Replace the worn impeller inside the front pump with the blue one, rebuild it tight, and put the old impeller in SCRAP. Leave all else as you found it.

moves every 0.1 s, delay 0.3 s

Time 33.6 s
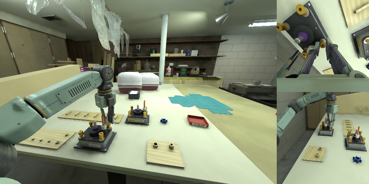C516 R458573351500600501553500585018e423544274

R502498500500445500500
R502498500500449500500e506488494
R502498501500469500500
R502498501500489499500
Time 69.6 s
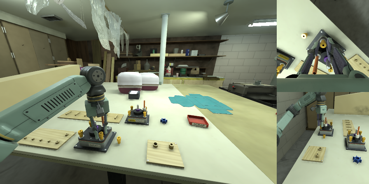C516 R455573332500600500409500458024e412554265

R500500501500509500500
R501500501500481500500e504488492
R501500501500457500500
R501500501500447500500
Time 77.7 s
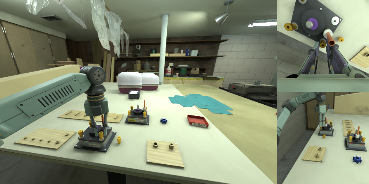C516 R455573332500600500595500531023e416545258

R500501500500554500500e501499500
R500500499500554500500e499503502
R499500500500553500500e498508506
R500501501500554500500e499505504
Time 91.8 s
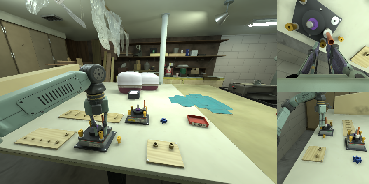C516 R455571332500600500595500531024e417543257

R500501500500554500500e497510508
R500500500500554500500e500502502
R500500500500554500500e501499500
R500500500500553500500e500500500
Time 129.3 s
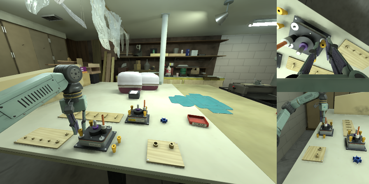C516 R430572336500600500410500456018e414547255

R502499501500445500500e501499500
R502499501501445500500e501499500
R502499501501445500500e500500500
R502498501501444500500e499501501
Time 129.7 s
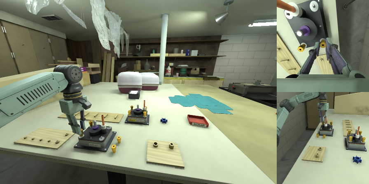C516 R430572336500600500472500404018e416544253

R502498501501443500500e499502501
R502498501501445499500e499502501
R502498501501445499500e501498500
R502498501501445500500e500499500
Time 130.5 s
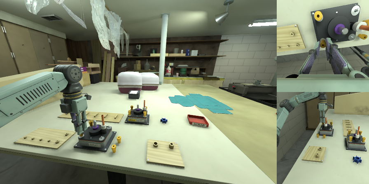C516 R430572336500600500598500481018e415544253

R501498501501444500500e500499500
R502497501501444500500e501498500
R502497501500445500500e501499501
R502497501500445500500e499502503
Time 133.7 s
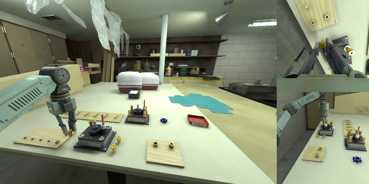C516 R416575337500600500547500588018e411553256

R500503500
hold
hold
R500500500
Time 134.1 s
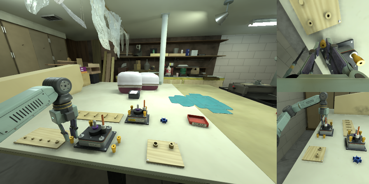C516 R416584337500600500547500588018e408557254

R500501500
R500502500
R500503500
hold
R500502500
hold
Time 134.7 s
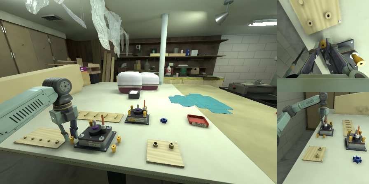C516 R416584337500600500547500588018e408557254

R500500500
hold
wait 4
R500500500500501500510
R500500500500501500508
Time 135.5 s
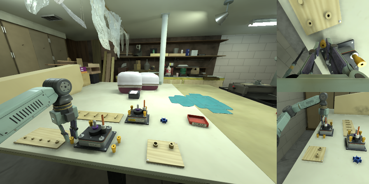C516 R416585337500600500547500588018e408558254

hold
hold
hold
hold
R500490500
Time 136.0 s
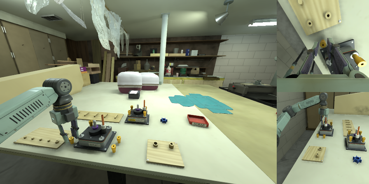C516 R416585337500600500548500588026e408558254

R501481500
R503480502500504500500
R504485504500510500497
R504492505500521500500
R503496504500532500500e502498505
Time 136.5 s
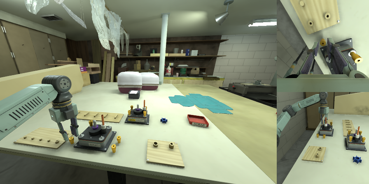C516 R416581337500600500548500588026e409555255

R503498504500540500500e503495503
R505497504500545500500
R506496506500548500500e503498506
R506496507500549500500e504497507
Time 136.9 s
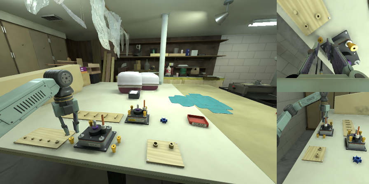C516 R417576339500600500573500569023e411554258

R507496507500550500500e502502510
R507496507500550500500e502503511
R507496507500550500500e503499508
R507496507501550500500e504496507
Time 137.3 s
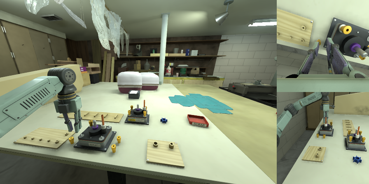C516 R420575341500600500600500505023e412553260

R507495508501550500500e504496507
R506496507500549500500e505496508
R507496507500550500500e505495508
R507496507500549500500e505496507
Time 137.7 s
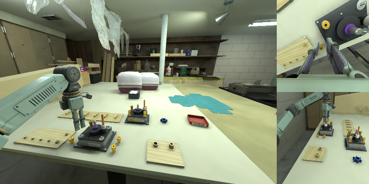C516 R423573345500600500575500434023e413553265

R507495507500550500500e505495507
R507496507500550500500e505496507
R507496507500550500500e506495507
R507496507500550500500e506496507
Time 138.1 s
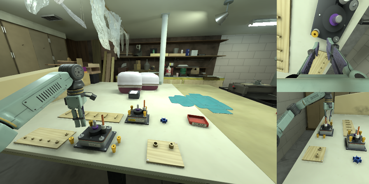C516 R426571348500600500510500400023e415551268

R507495507500550500500e506496507
R506496507501549500500e505497506
R505498505501544500500e503498504
R503499503500538500500e502498503
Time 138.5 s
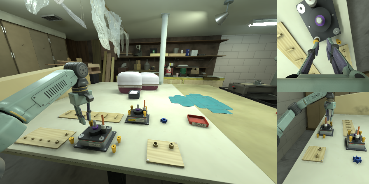C516 R429569351500600500439500421023e418549271

R501499502500532500500
R501500501500526500500e501500502
R503504503500514500500
R505507504500505500500
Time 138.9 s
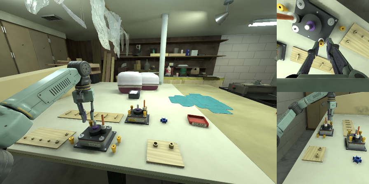C516 R431568353500600500403500476023e420548273

R504511503e496508503
R501512501
R500508500
hold
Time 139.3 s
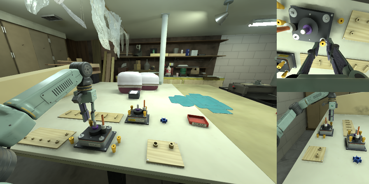C516 R433569354500600500400500501023e420549275

hold
hold
R500500500500500500486
R500500501500496500500
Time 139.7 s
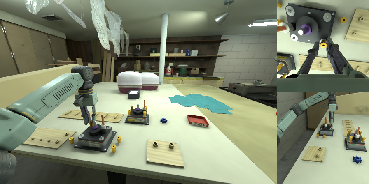C516 R433573354500600500400500501023e418551275

R500500501500477500500
R501500500500457500500
R501500500500448500500
R501500500500447500500
R501500500500446500500
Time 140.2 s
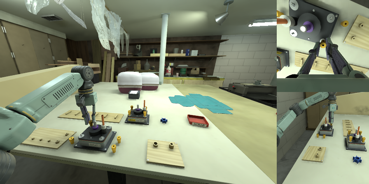C516 R433573355500600500403500476018e419550274

R501500500500445500500
R501500500500446500500e503495498
R501500500500446500500e502498500
R501499500500447500500e500501501
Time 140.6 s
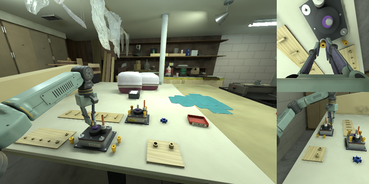C516 R433573355500600500450500413017e420546272

R501499500500445500500
R501500500500446500500e500500500
R501500500500446500500
R502500500500447500500e499502501
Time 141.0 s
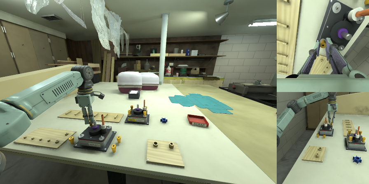C516 R432573355500600500530500405017e421544271

R502499500500447500500
R502499500500445500500e498504501
R501499500501445500500
R502499500501447500500e500499499
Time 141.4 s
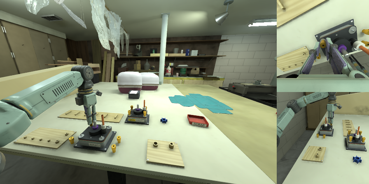C516 R432573355500600500590500457017e421544271

R502500500500446500500e501499500
R502499500500447499500e500501501
R502499500500446500500e500501500
R502500500500446500500e499501501
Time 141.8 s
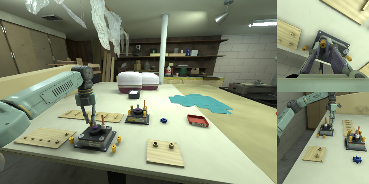C516 R432573354499600500593500538017e421544271

R502500500501447500500e499500500
R502500501501447500500e501497499
R502499501500445499500e501500500
R502499501501446499500e500500500
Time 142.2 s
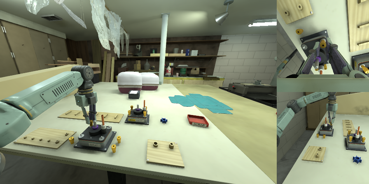C516 R433573354500600500536500593017e421544271

R502499501501447500505e499502500
R502499501500445500500
R502500501500449500500
R501500500501469500500
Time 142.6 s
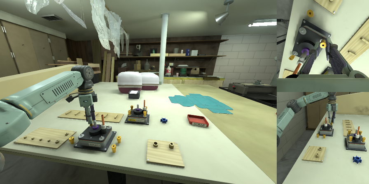C516 R433573354500600500456500590017e421543271

R501500500501489500500
hold
hold
R501500501500502500510
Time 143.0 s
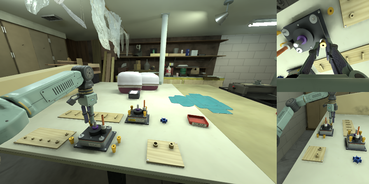C516 R433573354499600500413499550017e423541270

R501500501500507500506
R501500500500525500500
R500500500500544500500
R499500500500553500500
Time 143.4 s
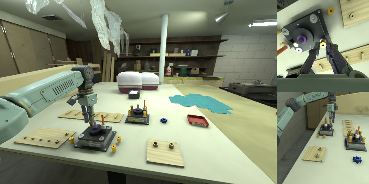C516 R433573355499600500414499551020e423541270

R499500500500553500500
R500500500500555500500e493517508
R500500500499555500500
R500501500499553500500
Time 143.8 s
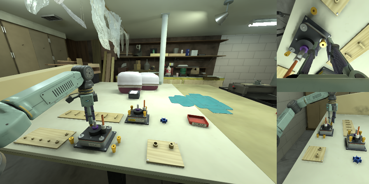C516 R433573355500600500462499592024e421544271

R500500500500553500500
R500500500501554500500e498506503
R500500500500555501500e499502501
R500500500500553501500e500499500
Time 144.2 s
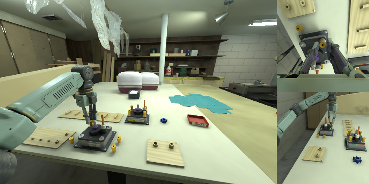C516 R433572355500600500542500591024e418551275

R501500500500554500500e500499500
R500500500500555500500e500500500
R500500500500553500500e500500500
R500500500500554500500e500500500
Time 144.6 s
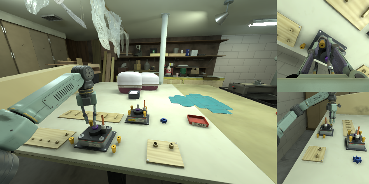C516 R433573355500600500595500530024e418552275

R500500500500553500500e500500500
R500500500500554500500e500500500
R500500500500554500500e500500500
R500500500500555500500e500500500
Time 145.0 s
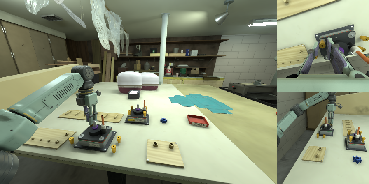C516 R433573355500600500587500451024e418552275

R500500500500555500500e500501500
R500500500500554500500e500501500
R500500500500554500500e501498501
R500500500500554500500e500500500
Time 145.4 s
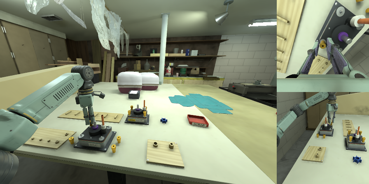C516 R433573355500600500524500403024e418552275

R500500500500554500500e500500500
R500500500500553501500e500499500
R500499500500554501500e501498500
R500500500500554500500e500500500
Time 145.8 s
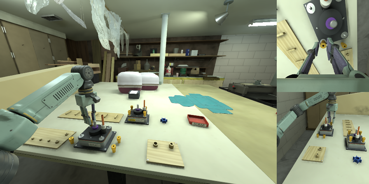C516 R433573355500600500445500417024e418552275

R500500500500551500490e500501500
R500500500500533500500
R500500500500510500500
R501500500500481500500
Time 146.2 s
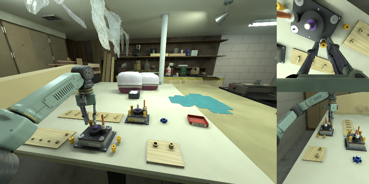C516 R433573355500600500402500483024e418552275

R501500500500457500500
R501500500500447500500e504486493
R501500500500445500494
R501500500500445499500
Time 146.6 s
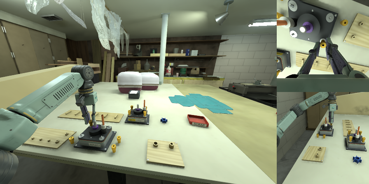C516 R433572355500600500402500480018e418552275

R501500500500446499500
R501500500500446500500
R501500500500446500500e503496499
R501500500500446499500
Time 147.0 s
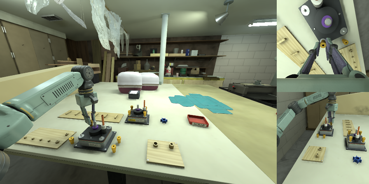C516 R433573355500600500448500414017e420547272

R501500500500445499500e500500500
R502500500500444500500
R502500500500445500500e499502501
R502500500500445500500
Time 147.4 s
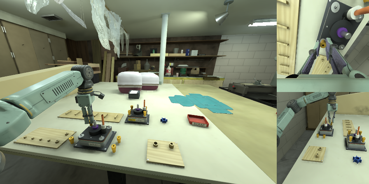C516 R432572355500600500528500404017e422543271

R501500500501447499500e498503501
R502500500501446500500
R502500500500444500500e499503502
R502500500500446499500
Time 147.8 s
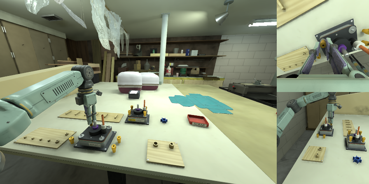C516 R432572355499600500590500455017e422543271

R502500500500446499500e500500500
R502500500500446500500e499500500
R502500501500446500500e499501501
R502500501500446500500e500501500
